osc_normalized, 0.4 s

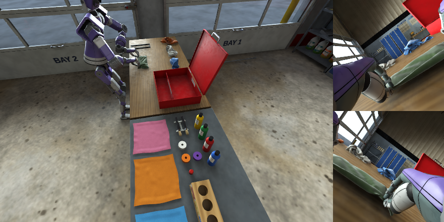R 331 -113 888, 54 0 -84, 84 0 54, 0, tips 15 44 123, 21 56 125, 3 53 124, -12 51 122. L 333 82 888, 54 0 -84, -84 0 -54, 0, tips 16 -46 121, 22 -57 124, 4 -55 124, -12 -53 121. Base. Camera 408 -1524 1734, 10 64 -76, 98 -18 -2

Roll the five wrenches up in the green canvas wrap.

[-0.019, -0.001, -0.038, -0.006, -0.032, -0.001, 1.00, 0.000, 0.000, 0.000, 0.000, 0.000, 0.000, 0.000, 0.000, 0.000, 0.000, 0.000, 0.000, -0.027, 0.005, -0.037, -0.003, -0.046, 0.001, 1.00, 0.000, 0.000, 0.000, 0.000, 0.000, 0.000, 0.000, 0.000, 0.000, 0.000, 0.000, 0.000, 0.000, 0.000, 0.000]
